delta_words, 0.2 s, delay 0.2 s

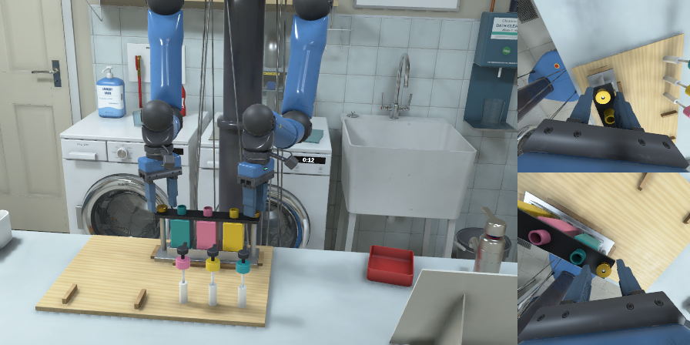R -225 543 1211, 3 100 -6, -81 -1 -58, 46. L 7 542 1194, -1 100 -6, -52 -6 -85, 39. Base. Camera 698, 1 35 94, 100 -3 0

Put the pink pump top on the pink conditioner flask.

R right 3 up 38 near 6 tipnear 10 ccw 20 tipright 1 L right 42 up 45 away 10 tipnear 14 cw 6 tipright 4 B500500500
